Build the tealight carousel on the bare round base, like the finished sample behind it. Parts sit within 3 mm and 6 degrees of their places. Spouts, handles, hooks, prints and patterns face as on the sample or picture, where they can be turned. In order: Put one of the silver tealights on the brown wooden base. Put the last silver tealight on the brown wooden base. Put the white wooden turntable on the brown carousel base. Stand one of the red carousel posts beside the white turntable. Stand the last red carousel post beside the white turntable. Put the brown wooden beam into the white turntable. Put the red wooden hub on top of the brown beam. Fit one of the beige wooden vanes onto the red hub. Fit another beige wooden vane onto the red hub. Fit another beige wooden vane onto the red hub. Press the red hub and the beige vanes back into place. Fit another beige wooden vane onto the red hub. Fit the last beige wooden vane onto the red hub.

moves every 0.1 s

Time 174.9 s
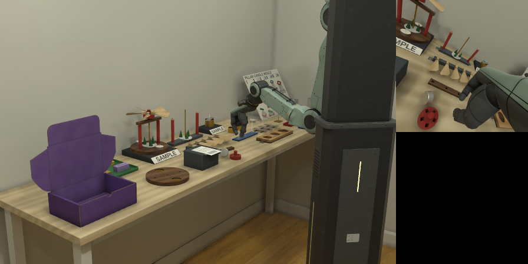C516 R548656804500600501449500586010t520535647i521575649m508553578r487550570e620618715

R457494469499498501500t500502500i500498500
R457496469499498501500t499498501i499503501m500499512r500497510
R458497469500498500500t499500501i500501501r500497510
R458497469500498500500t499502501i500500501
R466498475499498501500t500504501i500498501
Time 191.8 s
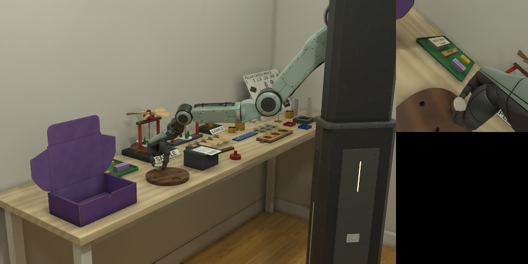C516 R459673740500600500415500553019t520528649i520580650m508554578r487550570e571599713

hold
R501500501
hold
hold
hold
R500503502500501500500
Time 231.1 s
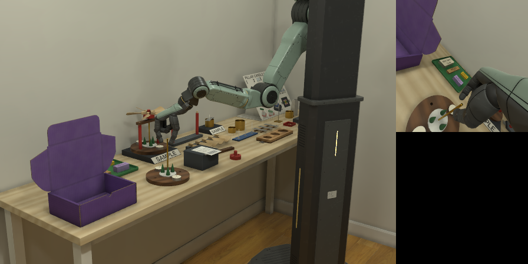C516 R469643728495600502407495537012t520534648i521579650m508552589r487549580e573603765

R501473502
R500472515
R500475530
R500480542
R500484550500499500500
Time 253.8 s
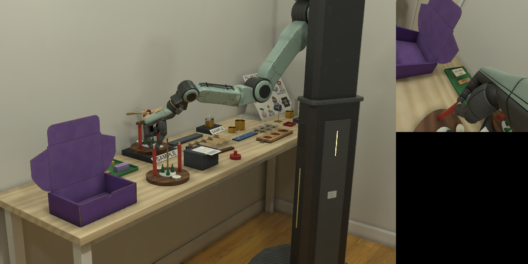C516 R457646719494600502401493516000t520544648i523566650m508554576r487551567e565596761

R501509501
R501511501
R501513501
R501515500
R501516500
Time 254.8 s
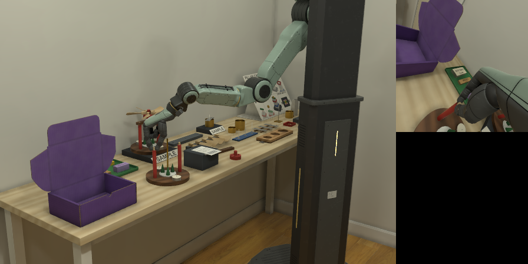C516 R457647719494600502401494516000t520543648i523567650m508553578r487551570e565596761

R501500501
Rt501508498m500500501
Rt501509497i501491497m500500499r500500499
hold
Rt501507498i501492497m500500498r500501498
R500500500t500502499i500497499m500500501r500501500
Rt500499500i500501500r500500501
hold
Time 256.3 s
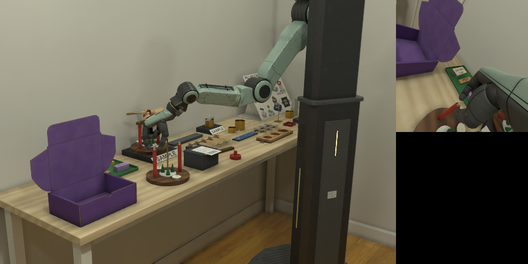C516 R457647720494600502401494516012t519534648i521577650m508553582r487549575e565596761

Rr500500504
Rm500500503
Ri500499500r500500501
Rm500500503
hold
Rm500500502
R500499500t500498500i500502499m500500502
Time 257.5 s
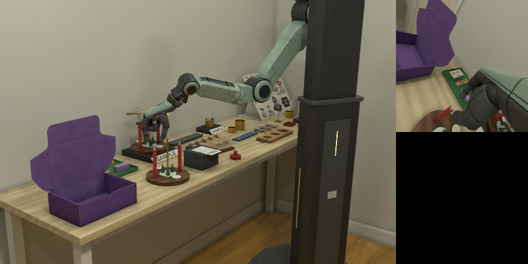C516 R458637721494600502402494517018t519529648i520582650m508552589r487549579e565596761

R517469523500504499500
R524480532500506499500
R529493539500508499500
R531504541500509499500
R531510540500509499500
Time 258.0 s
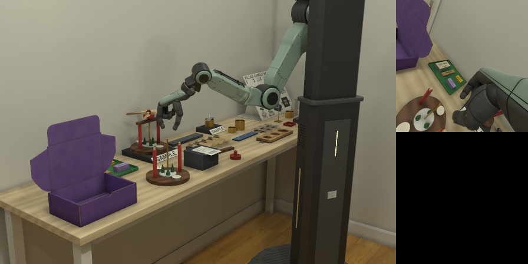C516 R473631740495600502405494530018t519529648i520582650m508552589r487549579e575606770

R530515540501509499500
R530517540501509499500
R530518540500509499500
R530520540500509499500
R529520540501509499500
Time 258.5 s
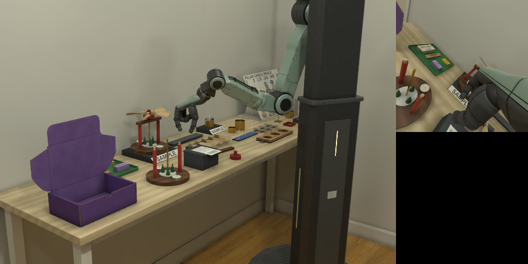C516 R489640762496600502411495546018t519529648i520582650m508552589r487549579e593615782

R529520539501508500500
R528519539500508500500
R529519538500509499500
R529519538500509499500
R528520539500509500500
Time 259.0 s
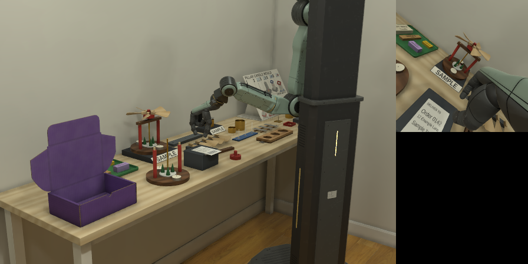C516 R505651784496600502420496560018t519529648i520582650m508552589r487549579e612619791

R528519539501509500500
R529519538501509499500
R529519538500508499500
R528519538500508500500
R528520538501508500500
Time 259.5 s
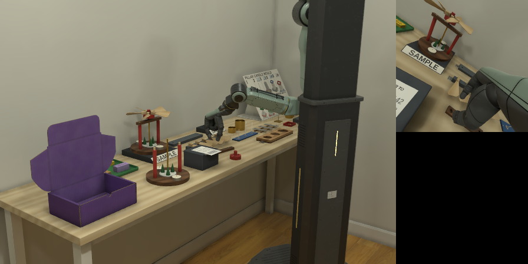C516 R520661803497600502430497571018t519529648i520582650m508552589r487549579e630619795

R527521536501508500500
R522521530
R516520522501503500500
R510517512
R504512505
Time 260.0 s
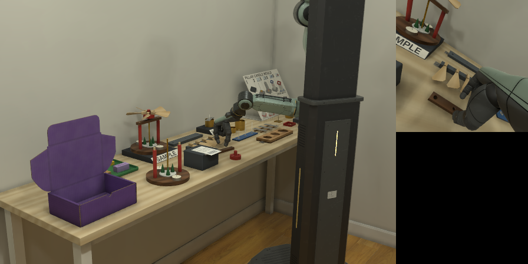C516 R531672818498600502436497577018t519529648i520582650m508552589r487549579e641618794

R501506502
R500501501500500500500
hold
hold
R500503500
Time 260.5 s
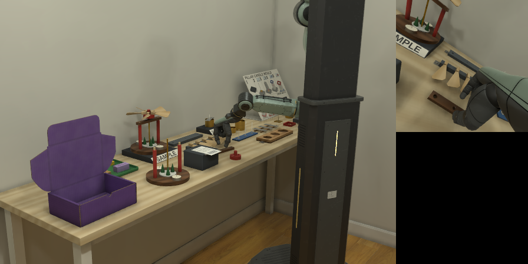C516 R531673818497600503436496577018t519529648i520582650m508552589r487549579e641618793

R500507500
R499511500
R499514500
R500512500
R500508500
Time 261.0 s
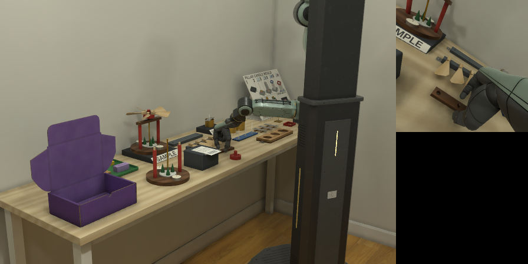C516 R531679818498600503436496577018t519529648i520582650m508552589r487549579e641618793

R500504500
hold
hold
R501501500500500499500t500501500
Rt500505500i500497500
hold
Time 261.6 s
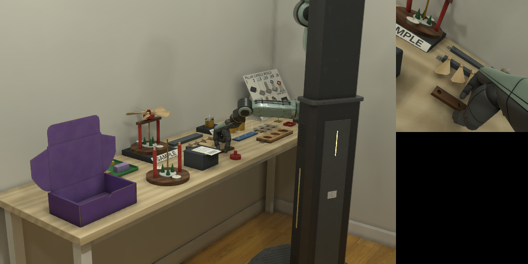C516 R531680818498600503436497577017t520530648i520582650m508552589r487549579e641618793

Ri500497500
Rt500504500i500496500
hold
Rt500504500i500496500
Rt500504500i500496500
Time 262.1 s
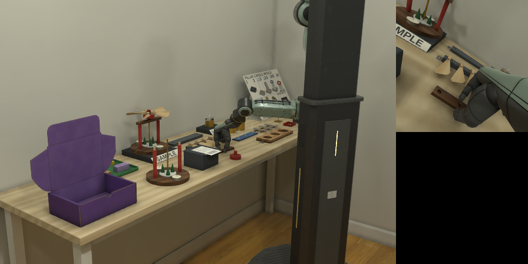C516 R531680818498600502436497577010t519535649i521577650m508552589r487549579e641618793

Rt500504500i500496500
R500501500t500505500i501496500
Rt500502499i500498499
Rt501507498i501494498m500500498r500500498
Rt501512497i501489497m501500496r500500496
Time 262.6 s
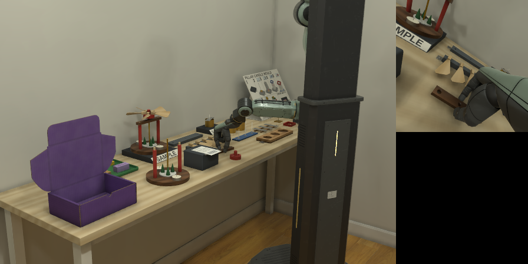C516 R531680818498600502436497577007t519536649i521574650m507552589r487549579e641618793

Rt501513497
Rt501513496i502489497m500500496r500500496
Rt501513496i502488496m500500496r500500497
Rm500500496r500500497
R500500500m500500496r500501497
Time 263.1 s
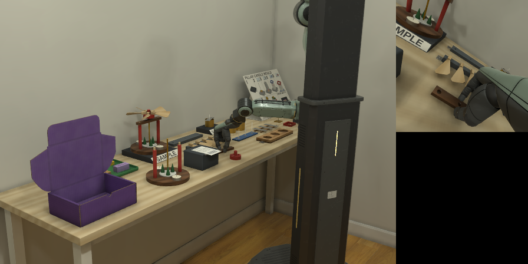C516 R531680818498600502436497577006t519538648i521573650m508552582r487549573e641618793

R500495500
R500489499m500500496r500501497
R498478497
R495469493m500501497r500501497
R488463484500501500500
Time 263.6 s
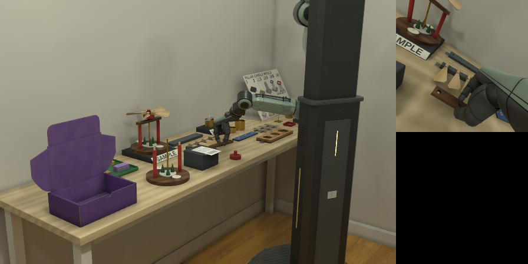C516 R530669816498600503436497577006t519538648i521573650m508553577r487550569e640618794

R482461475
R477464468500501500500t502513497m500501499r500501499
R475469464500501500500
R473473461500501500500
R472476459499502499500
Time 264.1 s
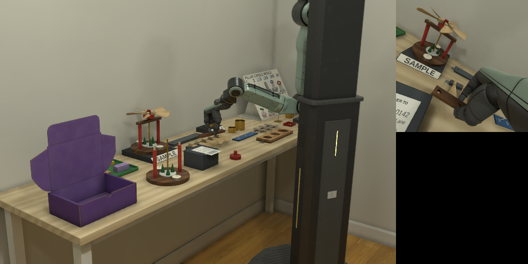C516 R517651797497600504438496578007t520538649i521573650m508554576r487552567e623620795

R471480458499502499500
R470483458
R470485458500501500500
R471486457500502500500
R471486457
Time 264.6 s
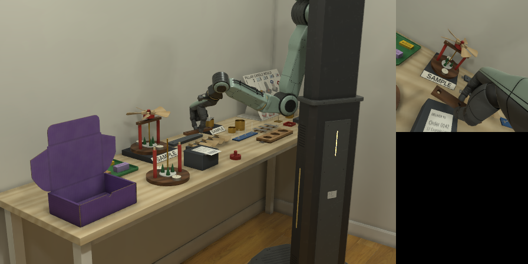C516 R500642773498600504441496581007t520538649i521573650m508554576r487552567e598617784

R471486457499501500500
R471486457499501500500
R471486457499501500500
R471486457499501500500
R471486457499502500500
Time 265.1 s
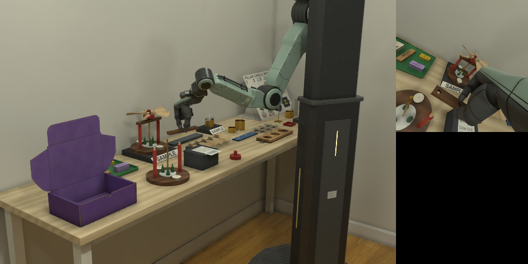C516 R484635749499600503443497582007t520538649i521573650m508554576r487552567e577606768

R471487458
R472489459500501500500
R475495464
R480501471499500501500
R489506483
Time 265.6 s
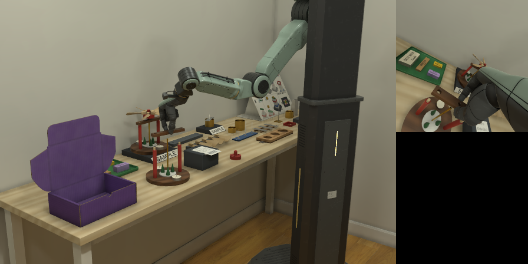C516 R470632729499600504445496583007t520538649i521573650m508554576r487552567e562590753

R496508494
hold
R500501500
R500500500
hold
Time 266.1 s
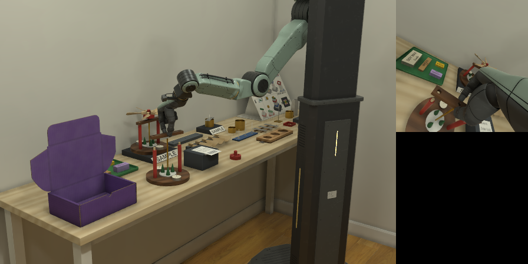C516 R470634728499600503445497583007t520538649i521573650m508554576r487552567e561589752

R501501500
R501504501
R501507501499499500500
R501508500
R501509500
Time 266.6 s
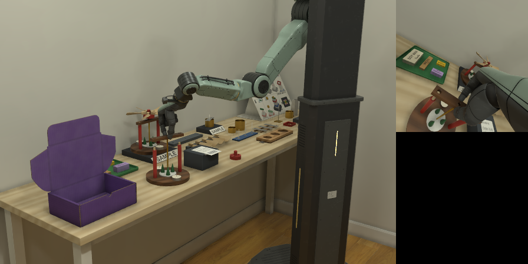C516 R470636728499600502444497583007t520538649i521573650m508554576r487552567e562590753

R500512501
R500514501
R500513501
R500510501
R500507500
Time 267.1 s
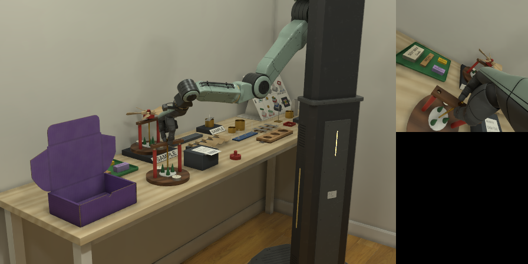C516 R470644729499600502444497583007t520538649i521573650m508554576r487552567e562590753

R500505500
R500503500
hold
R500500500
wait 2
R500502500
R500505500
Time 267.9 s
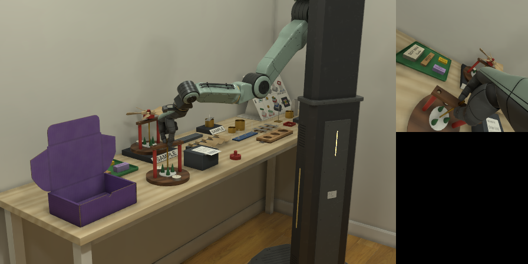C516 R470645729499600502444497583007t520538649i521573650m508554576r487552567e562590753

R500505500
R500504500
R500502500
R500501500
R500501500
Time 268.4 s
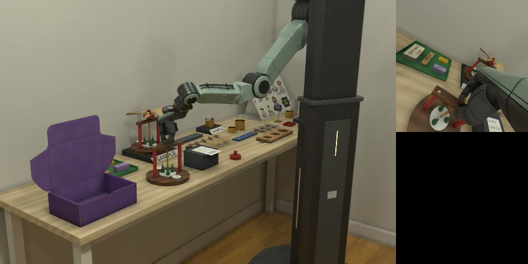C516 R470646729499600502444497583007t520538649i521573650m508554576r487552567e562590753

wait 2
Rt501507499i501494499
Rt499500500i500499500
Rt500499500i500501500
hold
Rt500499500i500501500
hold
Rt500495500i499505500m500500501r500500501
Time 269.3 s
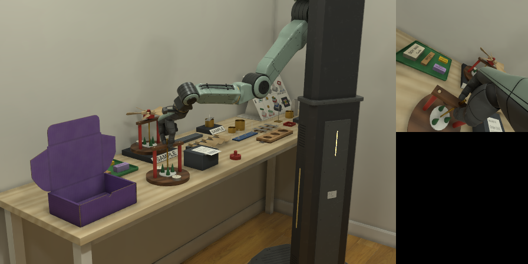C516 R470646729499600502444497583010t519536649i521576650m508554576r487552567e562590753

Rt501492500i499508500m500500502r500498506
Rt500493500m500498508r500497508
Rt500497500m500499505r500497508
Rm500498509r500499506
Rm500498505r500500504
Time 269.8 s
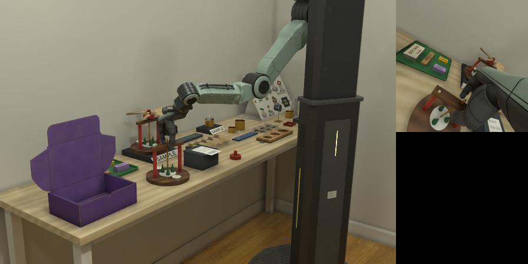C516 R470646729499600502444497583020t520528649i520584650m508553582r487548576e562590753

Rm500498505r500500503
Rm500500503
Rr500500501
hold
Rm499501501
R500497500t500502500i500499500
R500493500t500506499i500495499m500501500r500500499
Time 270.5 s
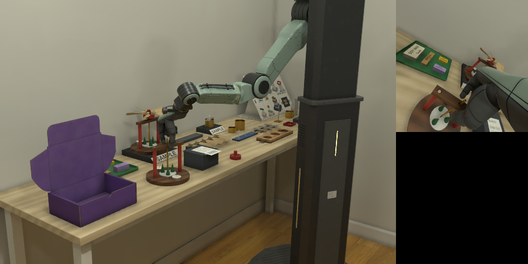C516 R470646729499600502444497583019t520529649i520584650m508552589r487548580e562590753

R501486501t500502500i500498500m500501501r500501500
R502478501t500503499i500497499r500501500
R508478507500499500500t501507499i501493499m500500498r500500498
R519485517t500501500i500499500m500501500r500499500
R530495526500498499500t500504499i500496499m500500499r500500499
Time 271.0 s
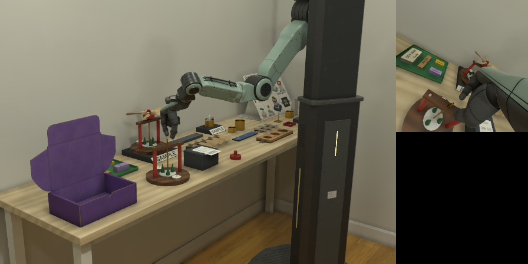C516 R474636732498600502443497582009t520536648i521577649m508552588r487549578e566595756

R536503530500496499500t499495501i499503501m500500502r500500501
R538508533500496500500m500500501r500500501
R538510534500496500500
R538511533500496499500
R539511533500496499500
